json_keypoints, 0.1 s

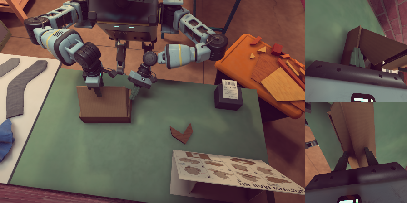R 565 -62 179, 7 0 -100, 100 6 7, 49. L 547 74 89, 71 -38 -59, 6 -80 59, 0. Base. Camera 981 188 899, -46 -1 -89, -7 100 2
{"right": {"points": [555.9, -61.5, 298.2, 530.1, -63.8, 176.0, 599.2, -59.3, 181.1]}, "left": {"points": [462.2, 120.0, 160.1, 548.0, 65.9, 95.2, 546.8, 82.0, 83.4]}, "base": [0.0, 0.0, 0.000]}

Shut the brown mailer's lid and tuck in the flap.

{"right": {"points": [544.1, -62.8, 274.7, 530.1, -64.4, 150.6, 597.8, -60.0, 162.0]}, "left": {"points": [463.2, 118.9, 156.5, 548.5, 65.2, 90.5, 547.3, 81.4, 78.8]}, "base": [0.1, 0.0, 0.000]}
